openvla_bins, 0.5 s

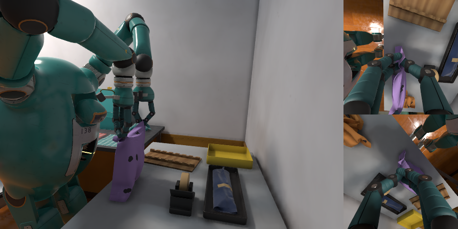R -157 59 708, -6 98 17, -58 -17 79, 0, tips 0 -4 145, 12 -1 144, -12 7 147. L -117 30 911, -3 97 24, 99 7 -15, 0, tips 0 5 145, 12 -5 147, -12 -2 147. Base. Camera 420, 5 -99 -17

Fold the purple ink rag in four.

154 152 128 128 128 128 0 128 128 128 128 128 128 128 128 128 154 152 128 128 128 128 0 128 128 128 128 128 128 128 128 128 128 128 128
